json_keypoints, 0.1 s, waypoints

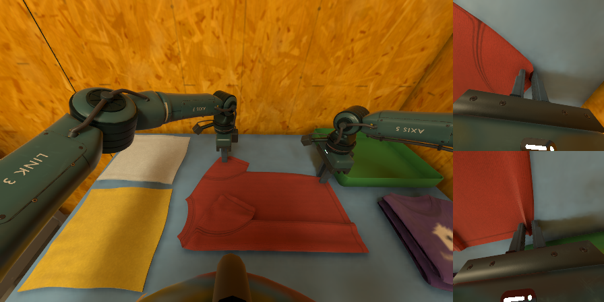R 499 -298 814, 0 0 -100, 100 -1 0, 15. L 588 19 815, 1 -1 -100, 100 0 1, 15. Base. Camera 113 2 1247, 76 2 -65, 2 -100 0
{"right": {"points": [499.3, -297.2, 934.3, 481.5, -297.4, 814.4, 516.4, -297.7, 814.3]}, "left": {"points": [586.6, 20.0, 934.6, 604.9, 19.0, 814.7, 570.3, 19.0, 814.4]}, "base": [0.0, 0.0, 0.000]}

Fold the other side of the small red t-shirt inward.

{"right": {"points": [495.1, -298.3, 932.3, 480.0, -298.6, 812.5, 507.9, -298.7, 812.2]}, "left": {"points": [583.2, 19.5, 931.6, 597.5, 18.8, 811.6, 569.7, 18.8, 811.5]}, "base": [0.7, 0.0, 0.000]}
